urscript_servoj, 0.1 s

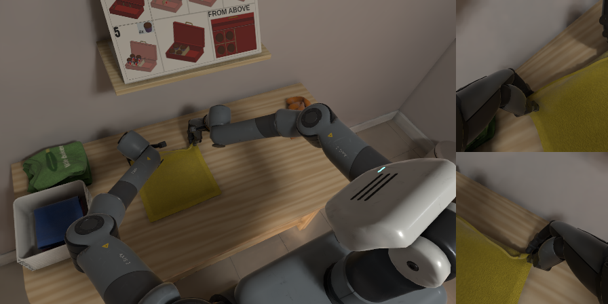R joints 78 25 -115 57 78 -23 74, 719 -67 813, -13 23 -97, 99 -2 -14, 0, tips 13 40 123, 24 54 124, 6 58 125, -13 50 121. L joints 60 34 -80 62 50 -45 56, 712 147 817, -13 0 -99, -99 2 13, 0, tips 16 -37 125, 24 -52 125, 6 -52 125, -13 -48 121. Torso joints 707. Base. Camera 66 227 1757, 48 -34 -81, -46 -88 10
servoj([1.3685, 0.4431, -2.0058, 0.9880, 1.3682, -0.3984, 1.2883]) # right
rq_move(255) # right
set_thumb([0.013, 0.040, 0.123]) # right
set_index([0.024, 0.054, 0.124]) # right
set_middle([0.006, 0.058, 0.125]) # right
set_ring([-0.013, 0.050, 0.121]) # right
servoj([1.0512, 0.5921, -1.4025, 1.0806, 0.8808, -0.7885, 0.9829]) # left
rq_move(255) # left
set_thumb([0.016, -0.037, 0.125]) # left
set_index([0.024, -0.052, 0.125]) # left
set_middle([0.006, -0.052, 0.125]) # left
set_ring([-0.013, -0.048, 0.121]) # left
set_torso([0.707])
set_base([0.000, 0.000, 0.0000])

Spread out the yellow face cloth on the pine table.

servoj([1.3280, 0.3680, -1.9615, 0.8403, 1.4798, -0.4176, 1.1311]) # right
set_thumb([0.022, 0.074, 0.104]) # right
set_index([0.022, 0.035, 0.115]) # right
set_middle([0.006, 0.046, 0.119]) # right
servoj([1.0617, 0.5314, -1.4037, 0.9711, 0.9171, -0.7620, 0.9338]) # left
set_thumb([0.023, -0.078, 0.103]) # left
set_index([0.022, -0.028, 0.114]) # left
set_middle([0.006, -0.039, 0.118]) # left
set_base([0.000, 0.000, -0.0001])
